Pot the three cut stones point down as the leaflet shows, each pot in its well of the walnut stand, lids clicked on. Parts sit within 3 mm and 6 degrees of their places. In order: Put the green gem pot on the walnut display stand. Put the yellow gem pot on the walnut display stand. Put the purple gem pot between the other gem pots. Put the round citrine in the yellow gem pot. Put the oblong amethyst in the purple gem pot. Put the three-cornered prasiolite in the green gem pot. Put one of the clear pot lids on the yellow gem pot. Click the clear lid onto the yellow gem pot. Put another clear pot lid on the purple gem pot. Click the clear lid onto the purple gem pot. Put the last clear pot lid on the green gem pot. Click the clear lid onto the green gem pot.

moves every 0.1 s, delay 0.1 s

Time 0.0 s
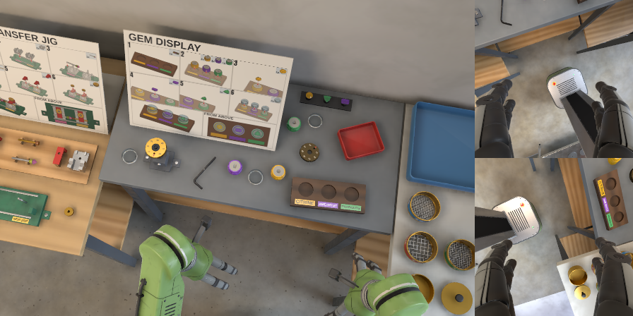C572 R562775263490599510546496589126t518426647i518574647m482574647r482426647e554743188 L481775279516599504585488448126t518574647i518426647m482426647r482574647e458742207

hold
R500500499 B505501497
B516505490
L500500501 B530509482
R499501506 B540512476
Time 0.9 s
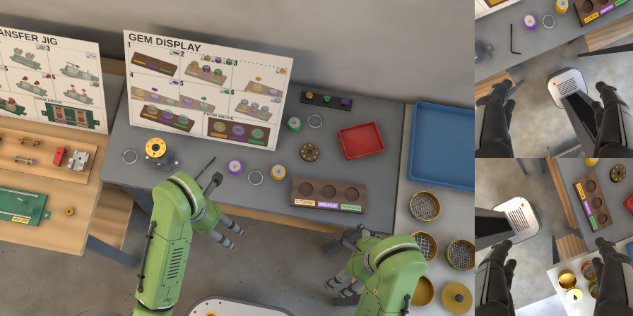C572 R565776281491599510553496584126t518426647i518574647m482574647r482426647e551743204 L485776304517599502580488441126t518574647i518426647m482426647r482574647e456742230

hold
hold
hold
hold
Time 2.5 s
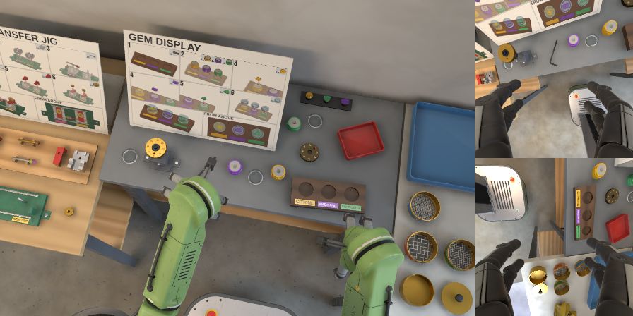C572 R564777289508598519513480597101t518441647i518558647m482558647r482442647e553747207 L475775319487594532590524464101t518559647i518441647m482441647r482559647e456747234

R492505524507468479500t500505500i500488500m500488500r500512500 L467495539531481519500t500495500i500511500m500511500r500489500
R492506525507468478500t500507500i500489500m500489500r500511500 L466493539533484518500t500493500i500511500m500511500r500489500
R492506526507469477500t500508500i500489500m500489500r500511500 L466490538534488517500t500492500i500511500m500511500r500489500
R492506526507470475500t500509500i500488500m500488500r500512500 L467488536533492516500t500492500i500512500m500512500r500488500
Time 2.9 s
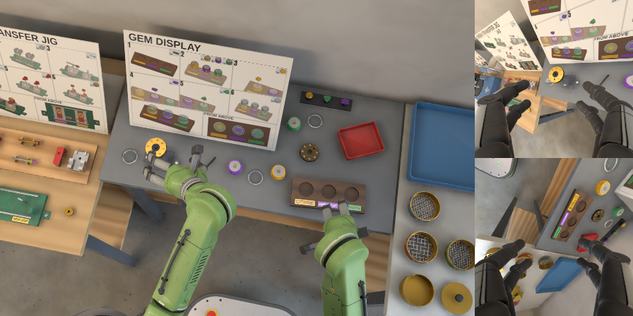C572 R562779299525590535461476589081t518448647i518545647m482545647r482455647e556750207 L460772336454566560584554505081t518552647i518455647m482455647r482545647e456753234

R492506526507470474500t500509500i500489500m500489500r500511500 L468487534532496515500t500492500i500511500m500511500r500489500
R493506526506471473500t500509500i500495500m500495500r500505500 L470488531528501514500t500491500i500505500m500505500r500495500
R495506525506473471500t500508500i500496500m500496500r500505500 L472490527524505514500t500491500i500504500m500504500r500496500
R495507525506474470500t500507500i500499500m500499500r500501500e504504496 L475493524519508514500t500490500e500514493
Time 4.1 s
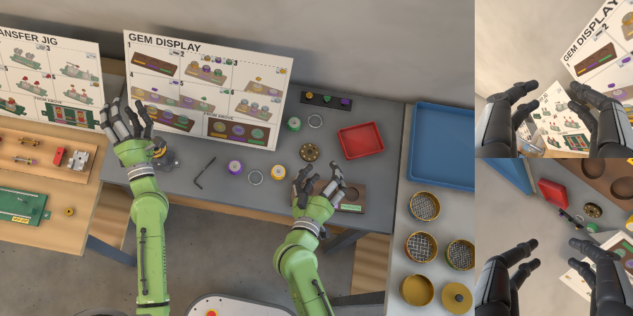C572 R553785334532528590427568505047t518468647i518532647m482532647r482469647e559760205 L434765368474493596551584520048t518532647i518468647m482468647r482532647e458766231

R492502526505477467500 L490503503496516518500
R493502526504477468500 L491502502496517515500
R494502527504477468500 L492503500495517513500
R496502528503477468500 L494502498493518509500
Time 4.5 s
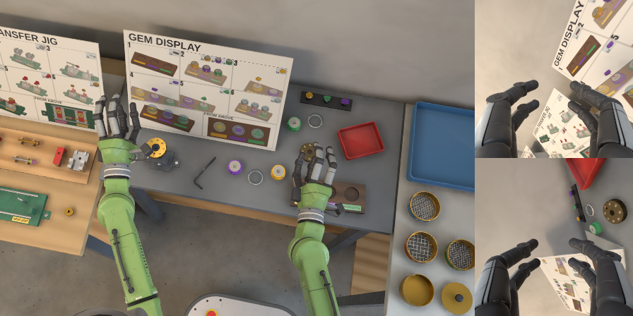C572 R548786346510512599467594491047t518468647i518532647m482532647r482469647e556763209 L430766370499495600532595505048t518532647i518468647m482468647r482532647e458766234

R497502528503477469500 L496503497491519505500
R497502529503476469500 L497504497487518499500
R497502529502476469500 L497505496483517494500
R498499528502476469500 L497506495479514491500
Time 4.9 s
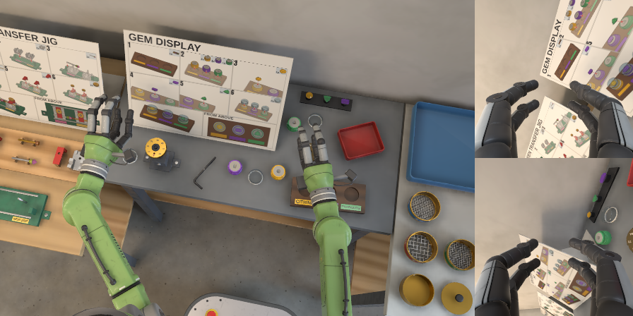C572 R545786359480510598515599493047t518468647i518532647m482532647r482469647e554764220 L429768369525510596527595483048t518532647i518468647m482468647r482532647e455764241

R499497527503475469500 L497507494476511489500
R499496525504474469500 L497507494474508487500
R500495523504475469500 L498507495473505487500
R500493520504475470500 L499507495471501488500
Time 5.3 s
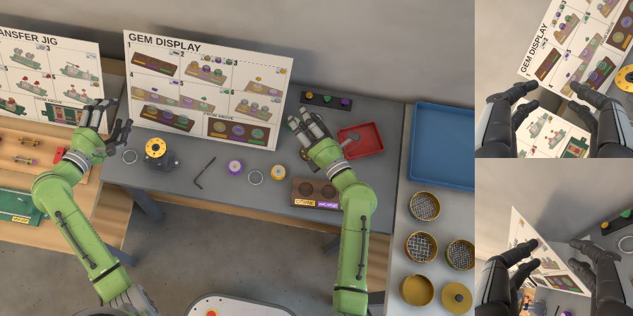C572 R542786370453521586557581511047t518468647i518532647m482532647r482469647e558762239 L428773366542536584537577449048t518532647i518468647m482468647r482532647e448759250

R499493517503475471500 L499507494470499489500
R499493514503476473500 L500506493469497490500
R498494512503478475500 L501506493469495491500
R498495509502480478500 L501504493471493493500
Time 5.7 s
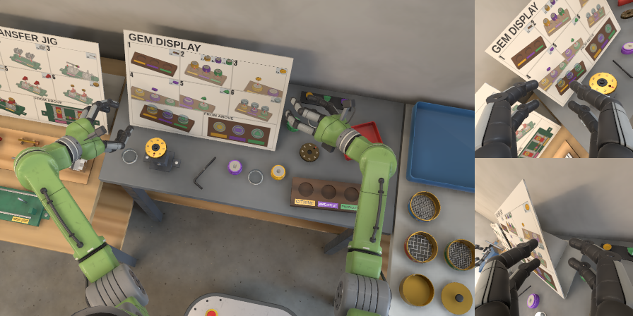C572 R541784377438539568576552539047t518468647i518532647m482532647r482469647e563754257 L428777364547561564548542423048t518532647i518468647m482468647r482532647e442752259

R498495507502482480500 L501502493474493495500
R498496504502484483500 L501500493478493497500
R498495503501486485500 L501499494482493499500
R498495502501487486500 L501498494485494500500
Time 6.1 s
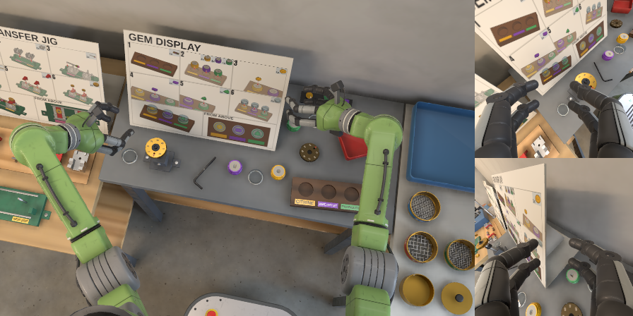C572 R540783380435555553574530560047t518468647i518532647m482532647r482469647e565746269 L428779361546577544558511419048t518532647i518468647m482468647r482532647e438744267

R498495502501488488500 L500498495489496500500
R499495502501490490500 L500498497494498500500
R499495501500491491500
R499496500500492491500
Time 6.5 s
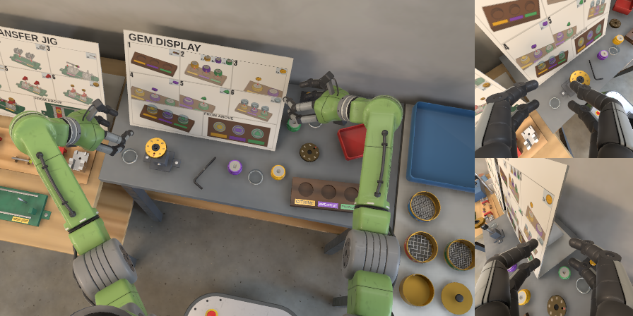C572 R539782381438565543567517572047t518468647i518532647m482532647r482469647e565739277 L427778359544582535563500422048t518532647i518468647m482468647r482532647e438740271

R499495500501492492500
R500495499501492493500
R500495499500493494500
R500495499500494494500
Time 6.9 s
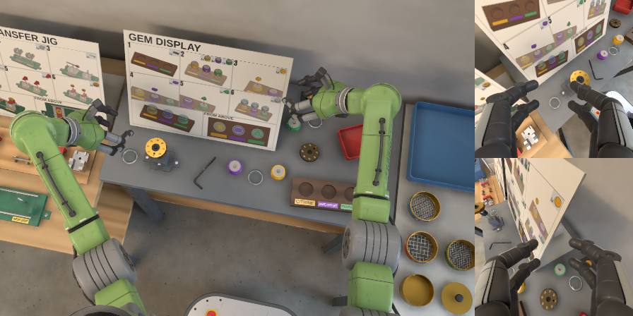C572 R539780381441572536559508580047t518468647i518532647m482532647r482469647e564733282 L427778359544582535562500422048t518532647i518468647m482468647r482532647e438740271

R500496499500494495500
R500495499500494495500
R500495499500495495500
R500496499500495495500
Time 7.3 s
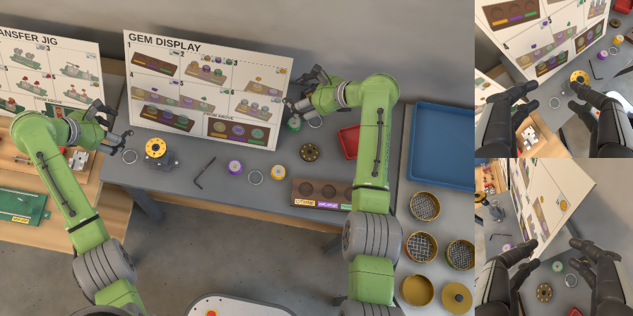C572 R539779381443576532553505585047t518468647i518532647m482532647r482469647e564730284 L427778359544582535562500422048t518532647i518468647m482468647r482532647e438740271

R501497498500495496500
R501496498501496497500
R501496498501497497500
R500496499500497497500
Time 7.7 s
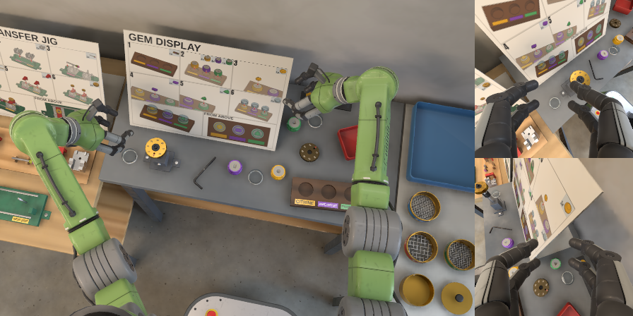C572 R539778381446579528548501588047t518468647i518532647m482532647r482469647e563728286 L427778359544582535562500422048t518532647i518468647m482468647r482532647e438740271

hold
R501498498500498498500
R501498498
R501497499500499499500
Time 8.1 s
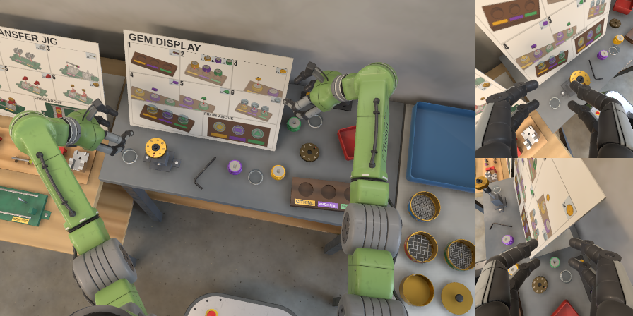C572 R539777381448581526545500589047t518468647i518532647m482532647r482469647e563726287 L427778359544582535562500422048t518532647i518468647m482468647r482532647e438740271

hold
hold
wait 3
R501499497 L502498498
hold
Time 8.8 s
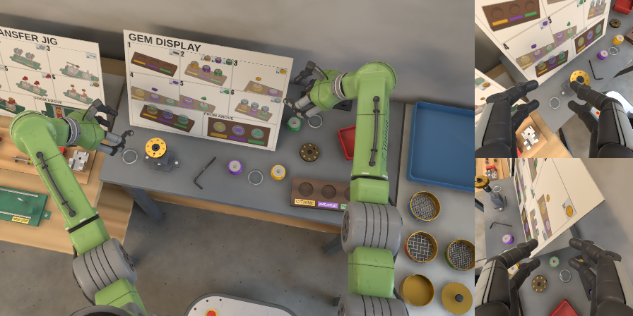C572 R539777381448581526544500590047t518468647i518532647m482532647r482469647e563725288 L427778359544582535562500422048t518532647i518468647m482468647r482532647e438740271

R501498497
R501498498
hold
hold
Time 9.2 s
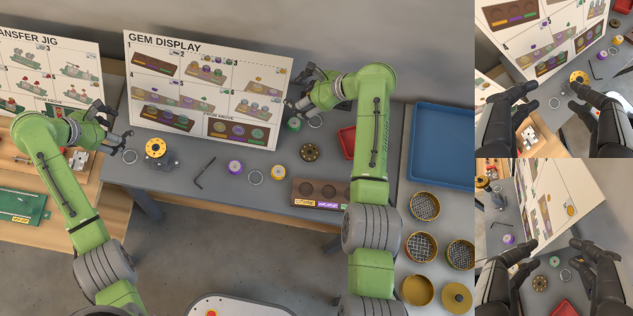C572 R539777381448581526544500590047t518468647i518532647m482532647r482469647e563726287 L428778359544582535562500422048t518532647i518468647m482468647r482532647e438740270

R501503498e500497502 L501503498e499510502
R501509498 L501510498e499516502
R501517498e500523501 L501517499e499520502
R500523499e500532502 L500522499e499524502
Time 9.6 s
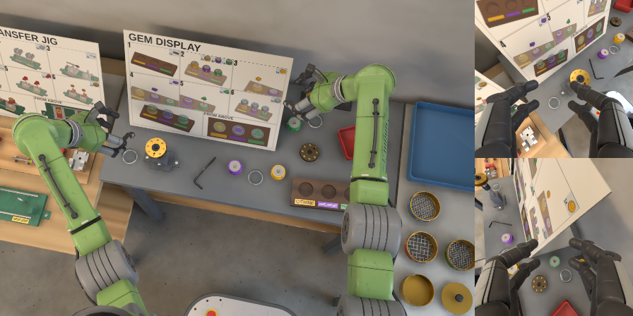C572 R539780381448581526545500590047t518468647i518532647m482532647r482469647e563726287 L428781359544582535562500422048t518532647i518468647m482468647r482532647e438743271

R500528499e500529502 L501527499e500527501
R501529499e500524501 L501529499e500526501
R501527498e501523501 L501526499e500525501
R501523498e500523501 L501523498e500524502
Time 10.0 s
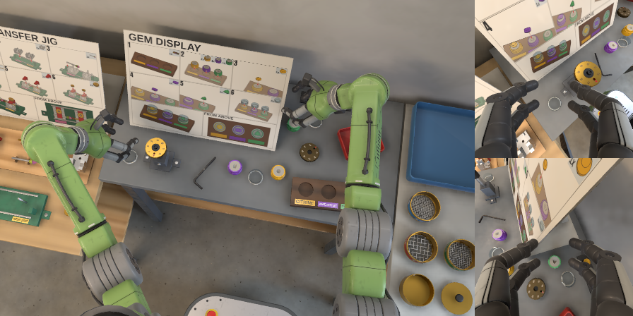C572 R539794381448581526544500590047t518468647i518532647m482532647r482469647e563741288 L428795359544582535562500422048t518532647i518468647m482468647r482532647e438757270

R500522498e500522501 L500522499e500523502
R500522498e500521501 L501521499e500522502
R500522499e500520501 L501520499e500521502
R500519499e500520501 L501518499e500521501
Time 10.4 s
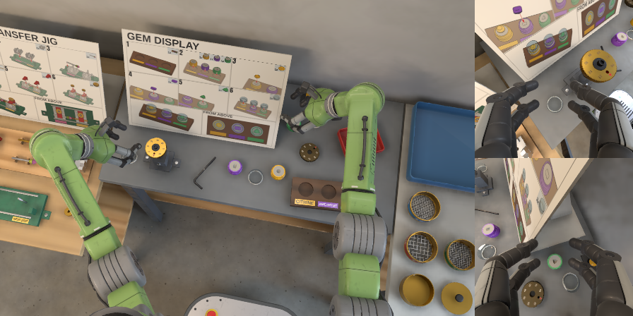C572 R539802381448581526544500590048t518468646i518532647m482532647r482469647e563749288 L428803359544582535562500422048t518532647i518468647m482468647r482532647e438764271

R501515498e500519501 L500515499e499519502
R501507499e500511501 L500507499e499511502
R501502499
Rt500502500
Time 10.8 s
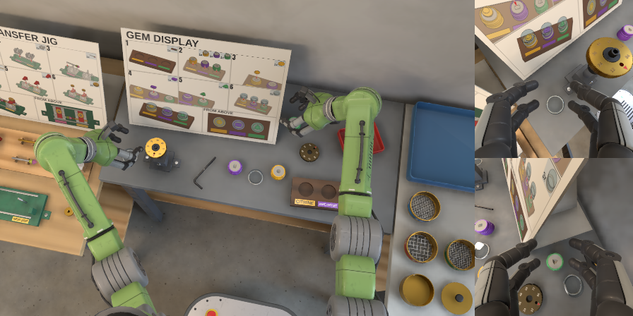C572 R539807381447581526544500590049t518467647i518532647m482532647r482469647e563756287 L428808359544582536562500422048t518532647i518468647m482468647r482532647e438771271

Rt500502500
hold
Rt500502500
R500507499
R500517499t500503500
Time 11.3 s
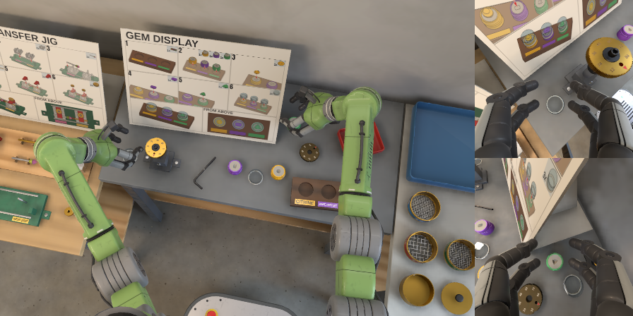C572 R539807381448581526544500590048t519467647i518532647m482532647r482469647e563756288 L428808359544582535562500422048t518532647i518468647m482468647r482532647e438771271

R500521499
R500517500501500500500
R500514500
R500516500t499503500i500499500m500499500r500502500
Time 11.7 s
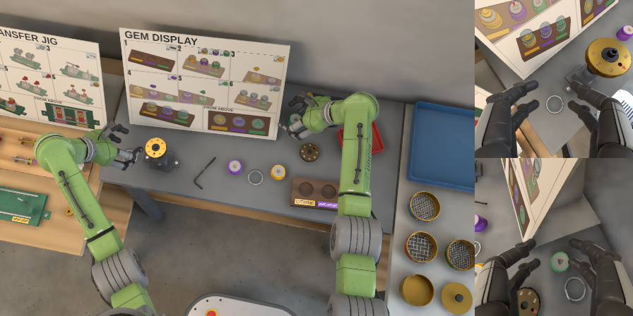C572 R539814381447581526544500590051t519464647i518532647m482532647r482469647e563757288 L428808359544582536562500422048t518532647i518468647m482468647r482532647e438771271

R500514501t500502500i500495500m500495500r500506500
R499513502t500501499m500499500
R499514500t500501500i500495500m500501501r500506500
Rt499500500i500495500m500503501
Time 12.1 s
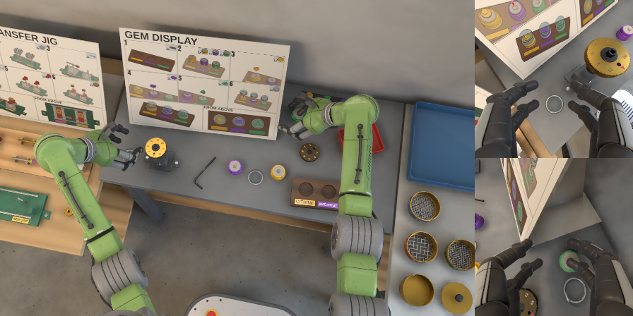C572 R539815381447580527543499590053t519458646i518527647m482528645r482474647e564757289 L428808358544582536562500422048t518532647i518468647m482468647r482532647e438771271

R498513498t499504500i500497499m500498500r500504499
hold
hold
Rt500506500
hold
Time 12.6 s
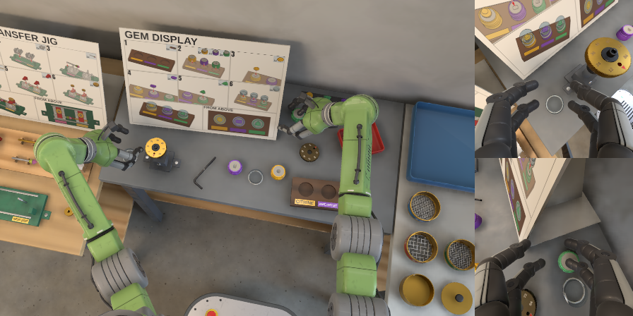C572 R539816381447580527543498590051t519457646i518524646m482527645r482478646e563757289 L428808359544582536562500422048t518532647i518468647m482468647r482532647e438771271

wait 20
R498505497
R499498497
R501492498499501501500
R504486498
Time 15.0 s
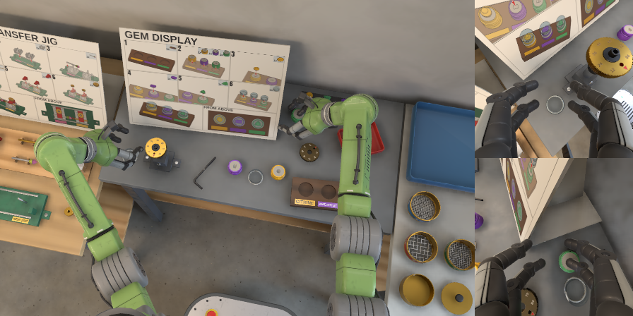C572 R539815381447581526544499590049t518459646i518524646m482527645r482478646e563758288 L428808359544582535562500422048t518532647i518468647m482468647r482532647e438771271

R509483498501504502500
R511486498502507503500t500506500i500508501m500506501r500490501
R511489502502509504500
R509493507503511505500m500505501
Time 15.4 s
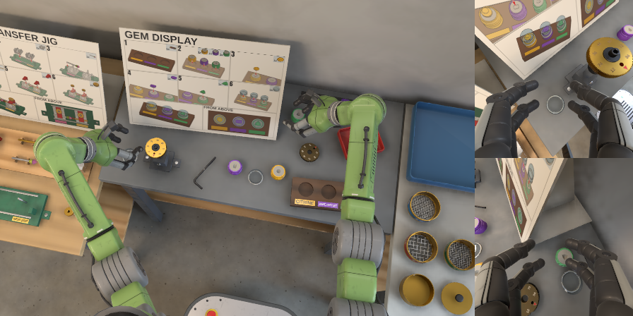C572 R543809381447579531550499587046t518465646i518527646m482528646r482474647e565759286 L428808359544582535562500422048t518532647i518468647m482468647r482532647e438771271

R504502511503512505500t500502500
R500510511503511504500
R497508510502509503500
R496503507502506502500
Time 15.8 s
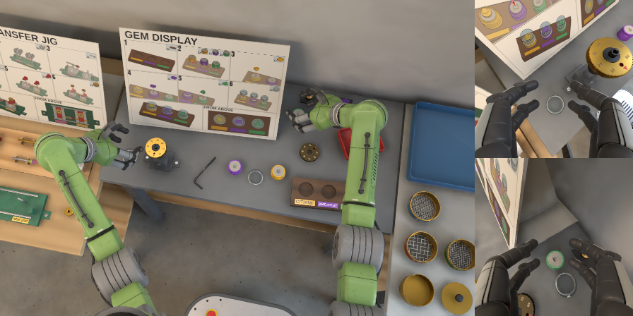C572 R544811386448574542563500578048t518468646i518532647m482532647r482468647e565762283 L428808359544582535562500422048t518532647i518468647m482468647r482532647e438771271

R497499503
hold
hold
hold
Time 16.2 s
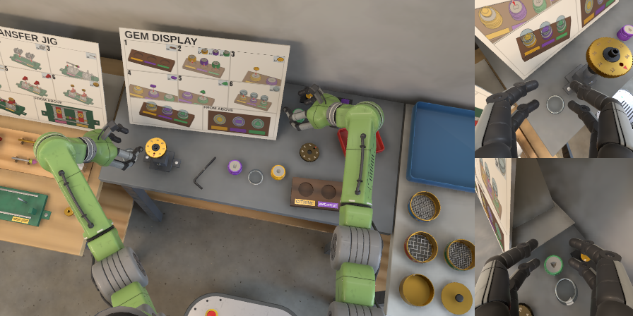C572 R543811388448573545566500575048t518468646i518532647m482532647r482468647e564763283 L428808359544582535562500422048t518532647i518468647m482468647r482532647e438771271

R501506498500501500500
R501512498
R500514497
R500511498500500500500t500503500i500497500m500497500r500503500
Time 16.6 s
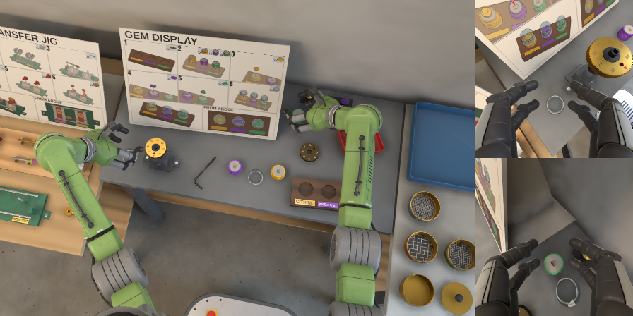C572 R543815388449573545566500575048t518468646i518532647m482532647r482468647e564764283 L428808359544582535562500422048t518532647i518468647m482468647r482532647e438771271

R501509498t500505500i500495500m500495500r500506500
R501505499
R501502499t500505500i500495500m500495500r500506500
Rt500501500i500499500m500498500r500502500
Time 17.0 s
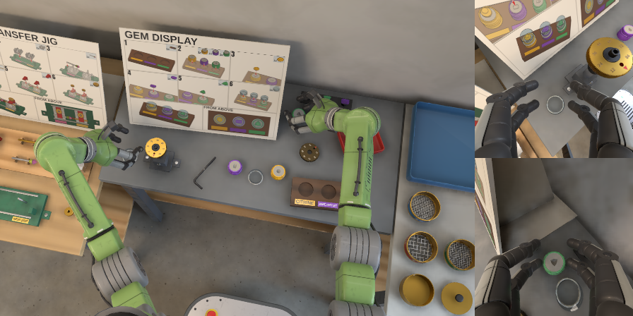C572 R543818388449573545566500575039t518473646i518528647m482527647r482473647e564765283 L428808359544582535562500422048t518532647i518468647m482468647r482532647e438771271

Rt500502499i500497499m500496499r500504498
hold
R501498498t500503500i500496500m500495499r500506499
R503488496t500502500i500497500
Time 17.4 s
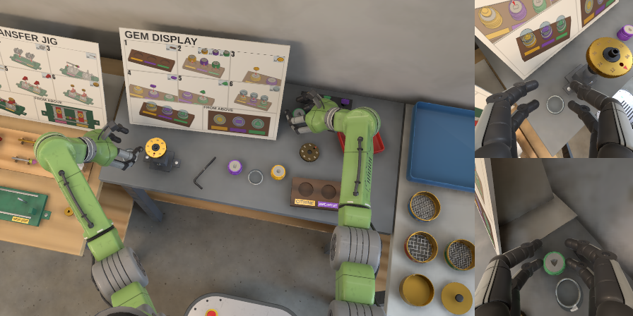C572 R543818388449573545566500575034t518475646i518525646m482526646r482474646e564764283 L428808359544582535562500422048t518532647i518468647m482468647r482532647e438771271

R506477492
R513470480500499500500r500505499
R520471468
R524478459500500500500
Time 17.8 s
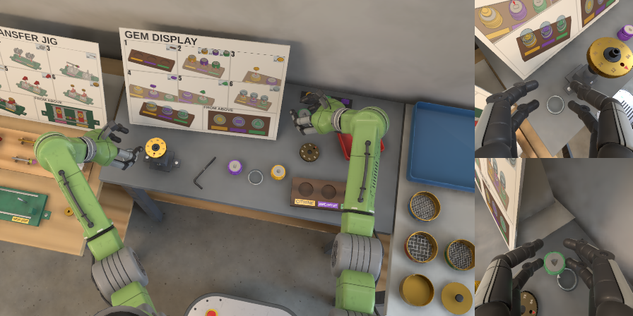C572 R547809383449573545566500575029t518477646i518522646m482527647r482475647e565766279 L428808359544582535562500422048t518532647i518468647m482468647r482532647e438771271

R526486454500501500500
R527492452
R527495452499501501500
R527497452
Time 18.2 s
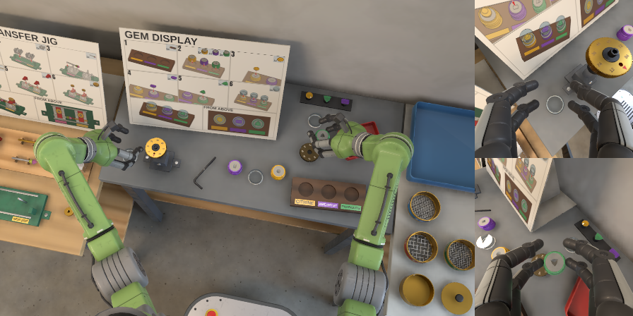C572 R558803364450573547568499574029t518477646i518522646m482527647r482475647e567774264 L428808359544582535562500422048t518532647i518468647m482468647r482532647e438771271

R527497451499500500500e504513466
R527498451499500500500e502512468
R526501452
R524508456499500500500
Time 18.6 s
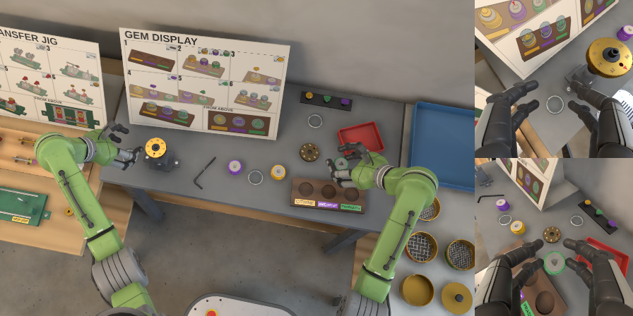C572 R569802344451573548569499572029t518477646i518522646m482527647r482475647e568780249 L428808359544582535562500422048t518532647i518468647m482468647r482532647e438771271

R521514462
R514517474499500501500
R508516486
R503511494
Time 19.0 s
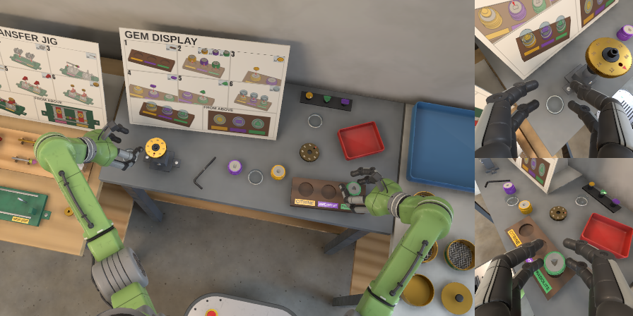C572 R576808330451573547569500572029t518477646i518522646m482527647r482475647e567783238 L428808359544582535562500422048t518532647i518468647m482468647r482532647e438771271

hold
hold
hold
hold
hold
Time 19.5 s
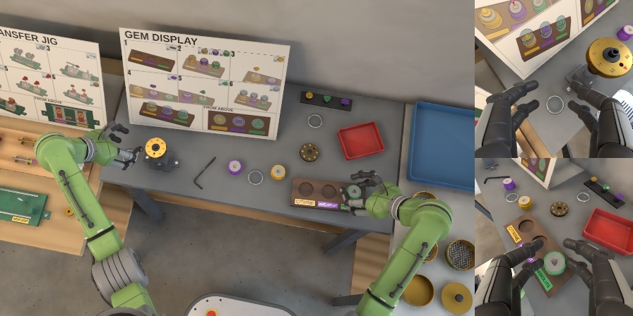C572 R576809329451573547569500572029t518477646i518522646m482527647r482475647e567783237 L428808359544582535562500422048t518532647i518468647m482468647r482532647e438771271

R501500500
hold
R500499500
hold
hold
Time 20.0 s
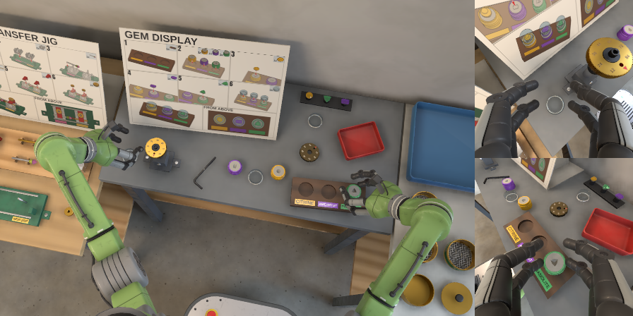C572 R576810330451573547569500572029t518477646i518522646m482527647r482475647e567783237 L428808359544582535562500422048t518532647i518468647m482468647r482532647e438771271

R501504499498497502500
R502508499495494505500
R502509500493495506500
R502508500493498506500
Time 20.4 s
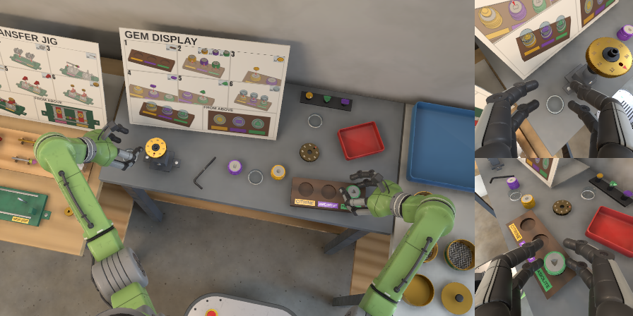C572 R576812330445573541565507576029t518477646i518522646m482527647r482475647e569782240 L428808359544582535562500422048t518532647i518468647m482468647r482532647e438771271

R501505500
R501503500498500501500
R502501500
R503501501501500500500
